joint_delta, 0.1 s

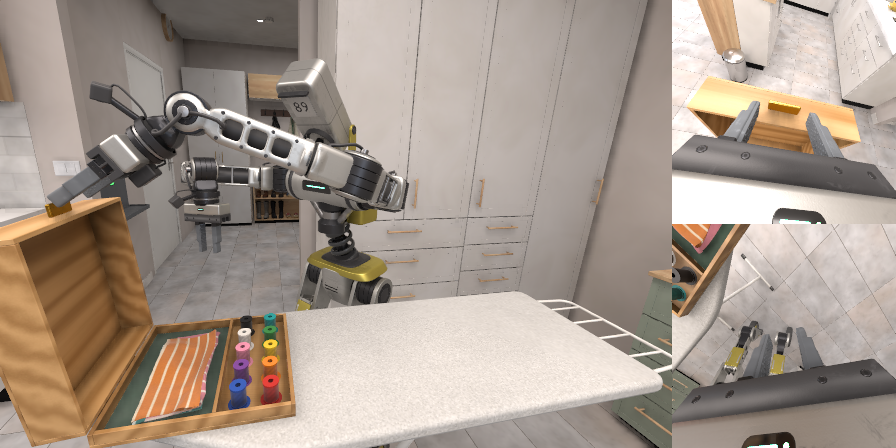R joints 93 40 -83 112 94 -93 50, 403 -117 1024, 5 7 -100, 38 -92 -4, 35. L joints 104 20 -80 57 92 -54 2, 687 48 1225, 65 -50 -57, -61 -80 0, 66. Torso joints 421. Base. Camera 789 643 1310, -74 -62 -26, -64 77 2

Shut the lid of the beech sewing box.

L497490501486500503494500 B500500500
